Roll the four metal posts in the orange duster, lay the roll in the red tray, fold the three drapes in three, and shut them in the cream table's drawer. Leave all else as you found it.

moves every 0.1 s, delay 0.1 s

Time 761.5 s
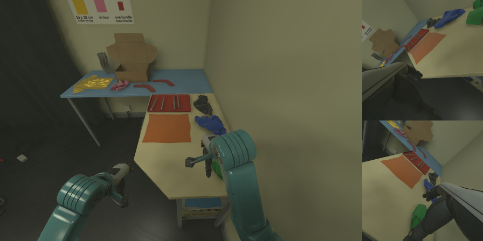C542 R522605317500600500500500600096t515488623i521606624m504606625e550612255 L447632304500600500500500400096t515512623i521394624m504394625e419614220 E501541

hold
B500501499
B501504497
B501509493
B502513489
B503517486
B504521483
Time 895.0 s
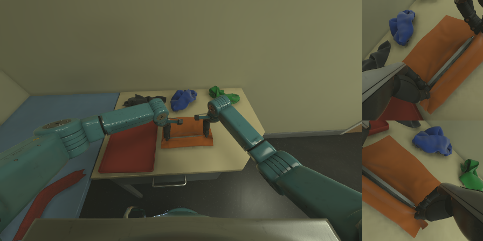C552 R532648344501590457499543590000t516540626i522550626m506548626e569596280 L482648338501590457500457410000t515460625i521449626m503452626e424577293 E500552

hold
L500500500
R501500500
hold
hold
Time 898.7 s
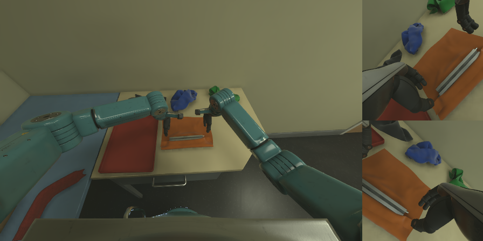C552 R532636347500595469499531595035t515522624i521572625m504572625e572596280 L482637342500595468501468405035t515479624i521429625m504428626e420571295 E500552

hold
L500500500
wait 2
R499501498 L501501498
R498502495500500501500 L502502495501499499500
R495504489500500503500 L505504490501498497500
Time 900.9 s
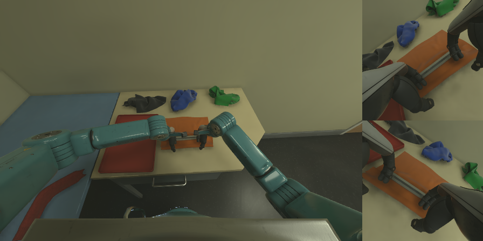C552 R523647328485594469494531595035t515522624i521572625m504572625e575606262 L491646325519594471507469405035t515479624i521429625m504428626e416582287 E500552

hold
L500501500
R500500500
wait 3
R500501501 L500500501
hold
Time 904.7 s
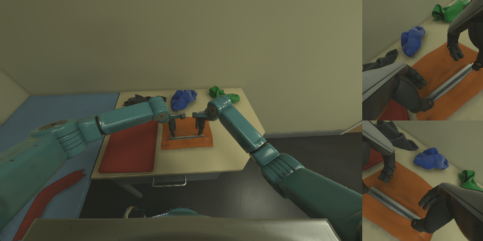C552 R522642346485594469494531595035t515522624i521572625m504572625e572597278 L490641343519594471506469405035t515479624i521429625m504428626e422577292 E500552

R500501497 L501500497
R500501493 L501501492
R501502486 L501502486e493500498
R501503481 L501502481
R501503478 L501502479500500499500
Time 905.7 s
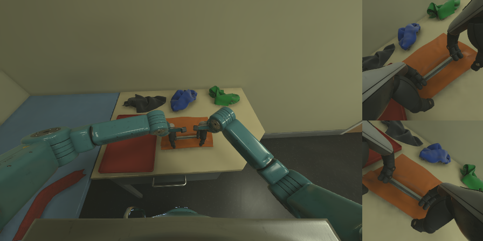C552 R523645331485594468495531595035t515522624i521572625m504572625e577603267 L491644327520594471506469405035t515479624i521429625m504428626e416580288 E500552

R500508497 L500508497
R500507499 L501507499
R500505499 L501505500
R500503499 L500503500500499500500
R500502500
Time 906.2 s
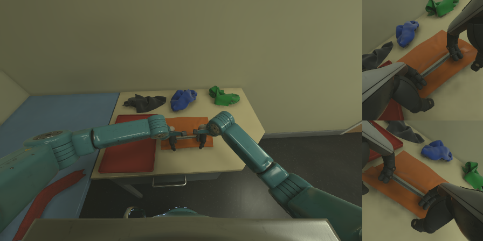C552 R523647330485594468495531595035t515522624i521572625m504572625e577604266 L491647327520594471506469405035t515479624i521429625m504428626e416582287 E500552

hold
L500500500
hold
R500500500
L500501500
R500501500
R500502499
hold
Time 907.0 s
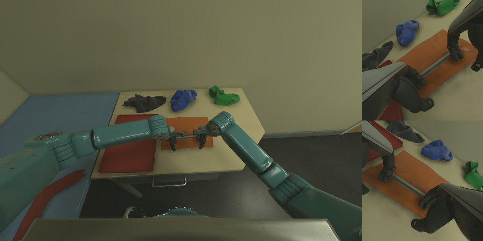C552 R523648330485594468495531595035t515522624i521572625m504572625e577604265 L491647327520594471506469405035t515479624i521429625m504428626e416582287 E500552

hold
hold
R500501501
L500501501
R499501502 L500501503
R499501504m500500501 L500501504
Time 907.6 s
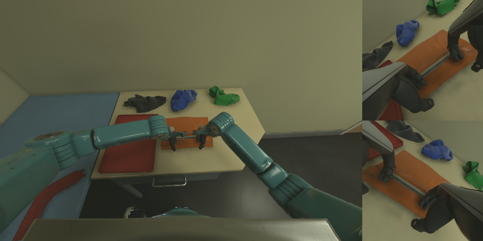C552 R523648331485594468495531595035t515522624i521572625m504572624e577604266 L491648327520594471506469405035t515479624i521429625m504428626e417582287 E500552

R499501505m500500501 L500500505
R500502505 L500501506
R500502506 L500501506
R500502506m500503501 L500501505
R500502505m500504501 L500502505
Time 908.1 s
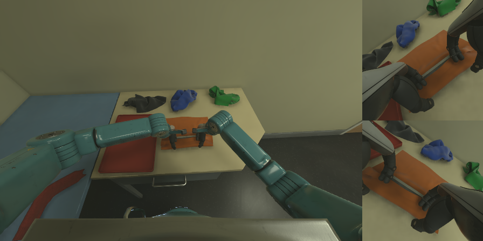C552 R522649333485594468495531595033t515522624i521572625m504569624e576603268 L491648330520594471506469405035t515479624i521429625m504428626e418582288 E500552

R500502505m500505502 L500502505
R500502505m500506502 L500501506
R500503506m500507502 L500501506
R500503506m500508502 L500502506m500499500
R500503506m499508503 L500502505
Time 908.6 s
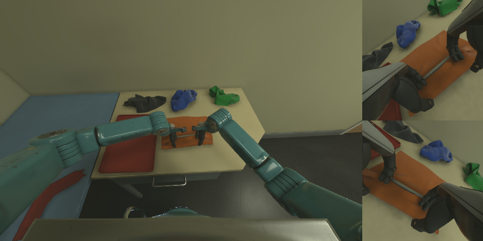C552 R522649336485594469495531595033t515522624i521571625m504569624e575602270 L491649333520594471506469405034t515479624i521429625m504430625e419582289 E500552

R500503505m499509503 L500502505
R499503505 L500502505m500498501
R499502505m500504501 L500502505
R500502505 L500502506m500497501
R500503505 L500502506m500497501
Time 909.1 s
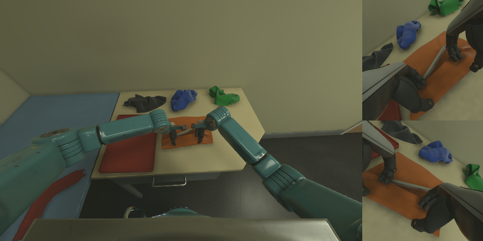C552 R522649339485594469495531595035t515522624i521572625m504573626e573601272 L491649336520594471506469405034t515479624i521429625m504430625e420581289 E500552

R500503506m500503500 L500501505
R500503505 L500501505
R500502505 L500501506
R500502505 L500502506
R500502506 L500502506
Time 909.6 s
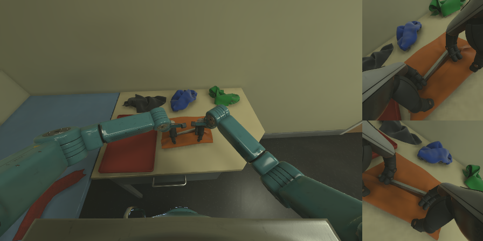C552 R522649342485594469495531595035t515522624i521572625m504572625e572600274 L491649339520594471506469405035t515479624i521429625m504429625e422581290 E500552

R500503505 L500502505
R500503504 L500502504
Rm499504502 Lm500497501
L500502501m499496501
hold
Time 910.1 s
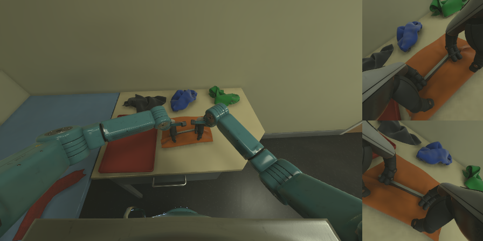C552 R521649344485594469495531595035t515522624i521572625m504572626e571600275 L491649340520594471506470405034t515479624i521429625m504430625e423581290 E500552

hold
Lm500495501
Lm500495502
R501501500 L499500500
R502499500500500500500 L499498500500501501500m500495502
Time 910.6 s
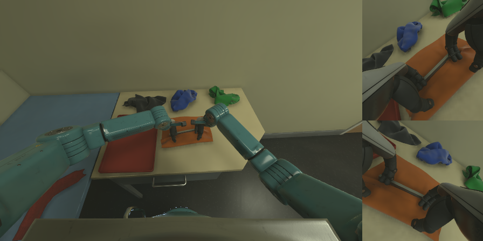C552 R521649343485594469495531595035t515522624i521572625m504572626e571600275 L491649340520594471506470405035t515479624i521429625m504428626e423581290 E500552

R502496501501499500500m500504501 L498496500
R503493500501499499500 L498492500501500501500
R503489500502499499500m500501499 L497489500502500502500m500502499
R504487500503499499500m500497499 L496487500503501502500m500503499
R506486500504499498500 L495486501504501503500m500503499
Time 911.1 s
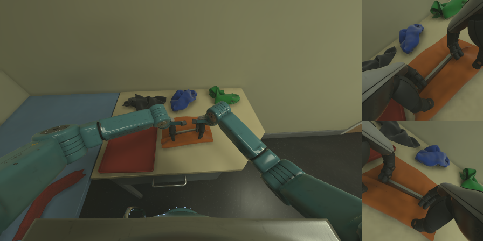C552 R523645343487595472494527596036t515522624i521572625m504575626e573600274 L489645340517595474506473404036t515479624i521429625m504426626e420579291 E500552

R509485500506499497500 L493485501505501504500m500502499
R511485500508499496500 L490484501507501505500
R513484500509499496500 L487482501509501505500
R515483500510499495500 L486482501510501506500
R515483501510500495500 L486484501509501506500
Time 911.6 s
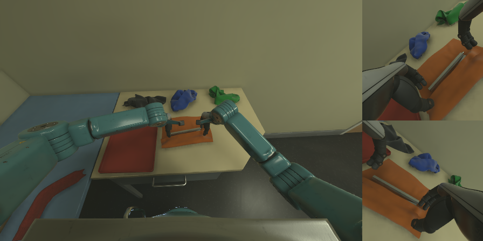C552 R530635344495599489493511599035t515522624i521572625m504572626e580600271 L482635341506599489506489401035t515479624i521429625m504428625e415576291 E500552

R513485500509500496500 L487486501508501505500e490491501
R511487500508499496500 L489487501507500505500
R508491501506499497500 L492491501505500504500
R505495501503500499500 L496495501503500502500
R503498500
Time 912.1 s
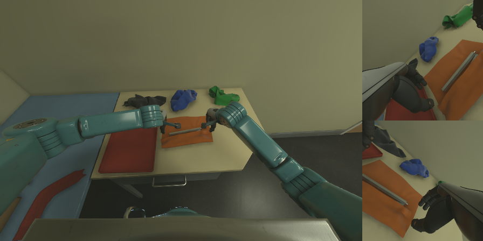C552 R535630345499600499493500600035t515522624i521572625m504572626e585600269 L478630342500600499506499400035t515479624i521429625m504428625e411573291 E500552

L499499500
hold
L500500500
Rt500496500i500504500m500503499 Lt500503500i500496500m500496500
R499501500t500491500i500509500m500509499 L501501500t500509500i500490500m500491500
R498502501t500486500i500514500m500514500 L502502500t500514500i500485500m500486500
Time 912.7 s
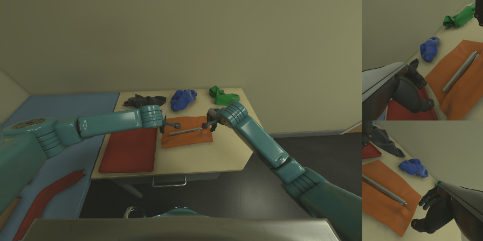C552 R535630345499600499493501600046t515517624i521577625m504578625e585600268 L478630342500600499506499400046t515483624i521423625m504422625e411573291 E500552

R497503501500500501500t500483500i500517500m500517500 L503503499501500499500t500518500i500483500m500483500
R497504501t500481500i500518500m500518500 L503504499501500498500t500519500i500482500m500482500
R497505500500499502500t500481499i500517500m500518500 L504505499500499498500t500517500i500483500m500482500
R496505500t500484499i500512500m500515500 L504506499500499498500t500515498m500485500
R496505501501500502500i500507500 L505506499500500498500i500492499
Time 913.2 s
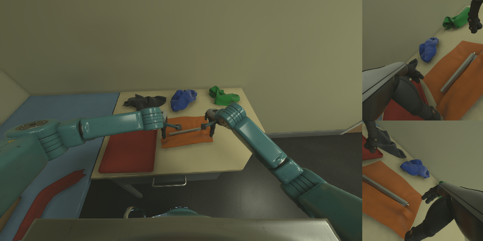C552 R533632345497600499492501600095t515492624i521602625m504602626e584600268 L480632341503600500507500400095t515508624i521398625m504398625e412575290 E500552

R495505501501500502500i500504499 L504505499501500498500
R495505500500499502500 L504504499501499498500
R496505500500499502500 L504505499500499498500
R496505501500500502500 L504505499500500498500
R495505501500500502500 L504505499501500498500
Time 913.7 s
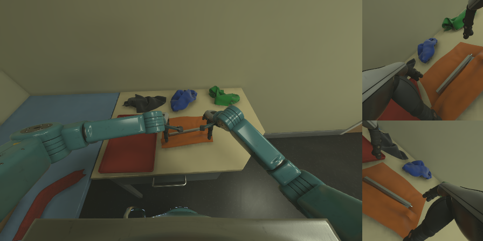C552 R531635346493600500492500600096t515488623i521606624m504606625e583601267 L482635341507600501508500400096t515512623i521396625m504394625e413577289 E500552

R495505500500499502500 L504505499501499498500
R496505500500499502500 L504506499500499498500
R496505501 L504505499500500498500
R496506501500500502500 L504505499500500498500
R496505501 L504505499501499498500
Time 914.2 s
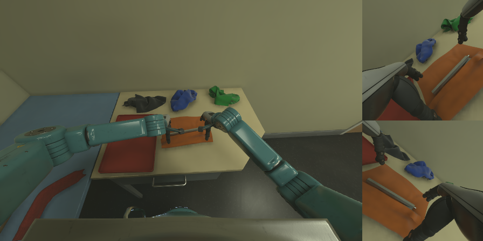C552 R528638346490599499491500600096t515488623i521606624m504606625e582602266 L484638340510599501509501400096t515512623i521396625m504394625e414579288 E500552

R496505500500499502500 L505505499501499498500
R495505500500499502500 L505505499
R495505501 L504506499500500498500
R496505501501500502500 L504506499500500498500
R496505501501499502500 L504505500501499498500
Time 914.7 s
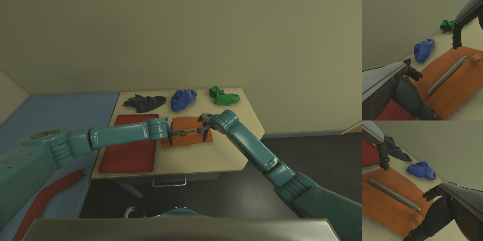C552 R526641346487599500490499599096t515488623i521606624m504606625e581603266 L487641340513599502510501400096t515512623i521396625m504394625e415581287 E500552

R496505500500499502500 L504504499501499498500
R496505500500500502500 L504505499500500498500
R496505501500500502500 L504506499500500498500
R496505501500499502500 L504505499501499498500
R496505501500499502500 L504504499501499498500
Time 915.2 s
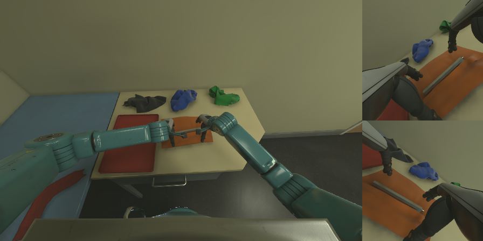C552 R524643347483599500489498599096t515488623i521606624m504606625e580603265 L489643340517599504511502401096t515512623i521396625m504394625e416583286 E500552

R496504500 L504504500
R497503500500500501500 L503504500500500499500
R498502500500500501500 L502503499500500499500
hold
L500500500
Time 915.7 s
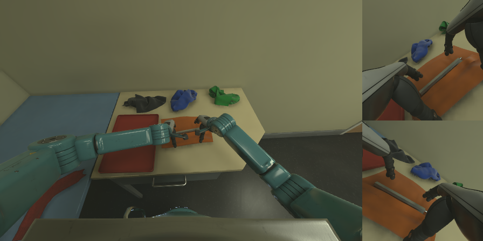C552 R522645347481598499488498599096t515488623i521606624m504606625e579604265 L490645340519598504511502401096t515512623i521396625m504394625e417584285 E500552

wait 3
R500501500
L500501500
R499502500 L500502500
R499504500 L500504500
R500506500 L500505500e500499501
R500506500 L500506500
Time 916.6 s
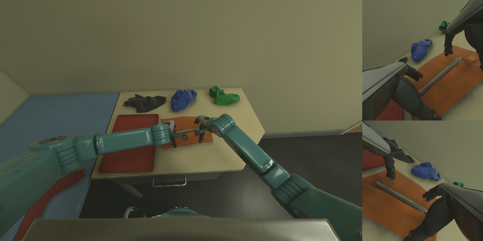C552 R522646347482598499488498599096t515488623i521606624m504606625e579604265 L490646340519598504511502401096t515512623i521396625m504394625e417585285 E500552

R500505500 L500505500
R500505500 L500506499
R500506500 L500506500
R500506500 L500506500
R500506500 L500505500
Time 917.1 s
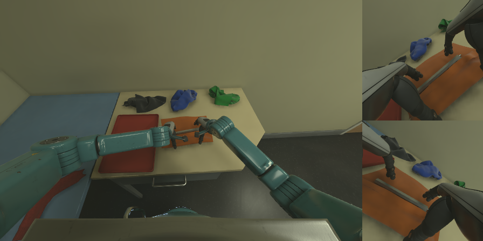C552 R522649347481598499488498599096t515488623i521606624m504606625e578604264 L490649340519598504511502401096t515512623i521396625m504394625e418586285 E500552

R500506500 L500505500
R500506500 L500506500
R500505500 L500506500
R500504500 L500505500
R500503500 L500503500
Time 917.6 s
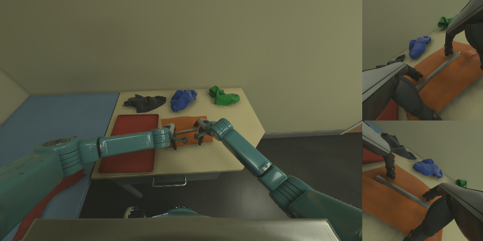C552 R522652347482598499488498599096t515488623i521606624m504606625e578605264 L490652340519598504511502401096t515512623i521396625m504394625e419587284 E500552

R500502500 L500502500
hold
hold
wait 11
Rt500506502i500498501m501498500 Lt500494502i500501501m500502500
R500501499t500513502i500493501m501493500 Lt500487502i500507501m500507500
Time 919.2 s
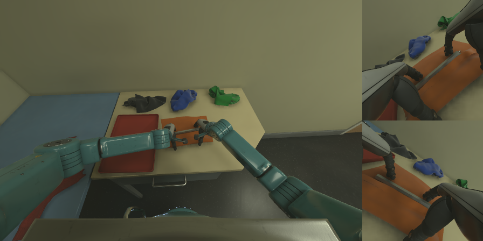C552 R522653347482598499488498599096t515489623i521605624m504606625e577605264 L490653340519598504511502401096t515511623i521396625m504394625e419587284 E500552

R500501498t500517501i500489501m500488500 Lt500483501i500512500m500512500
R500500497500501500500i500487500m500488500 L500500500500501500500i500512500m500512500
R501500497t500508500i500489500m500488500 Lt500492500i500510500m500512500
R500501497t500504500i500496500m500495500 L500501501t500496500i500505500m500505500
R500501497i500496500m500495500 Li500504500m500505500
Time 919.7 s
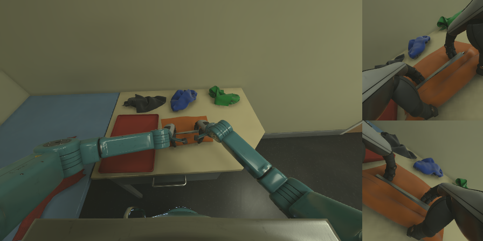C552 R522653345481598500489498599068t515507625i521589626m504590625e578605263 L490653340518598504510502401067t515494624i521412626m504410625e419587284 E500552

R500500497501501500500t500504500i500499500m499500500 L500500501500501500500t500495500i500501500m500499500
R501500497t500510500i500495500m500498500 L500500500t500489500i500504500m500502500
R500500498t501517499i500491500m500496500 Lt501483499i500508500m500504500
R500500498500501500500t501518498i500489500m501494500 L500501501t500503500i500501500m500503500
R500501497t500493500i500501500m500498500 L500501501501501500500t500508500i500498500
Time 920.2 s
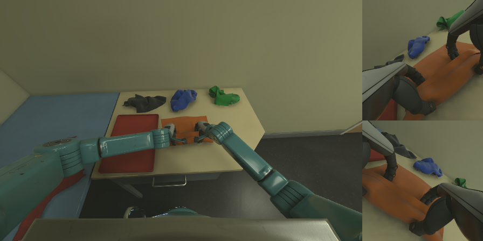C552 R522653344481598501491497600054t516517624i521584626m504587625e578606261 L490653340519598504510502400054t515484624i521416626m504414625e419587284 E500552

R500502497t499488500 Lt500512500
R500502497t499486500i500503500m500499500 Lt500505500
R500500498500501500500t500494500m500499500 Lt500501500
R501500498t500499500
Rt500502500 L500500501
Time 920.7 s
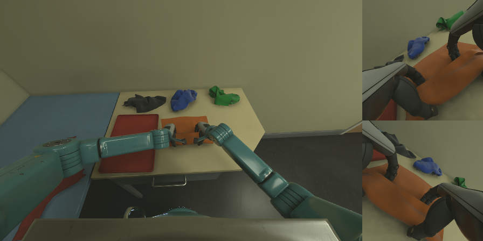C552 R522653343481598501492497600067t515505624i521587626m504587625e578606260 L490653340519598504509503400065t515494625i521414626m504414625e419587284 E500552

Rt500502500i500499500m500498500 Lt500499500
hold
hold
hold
hold
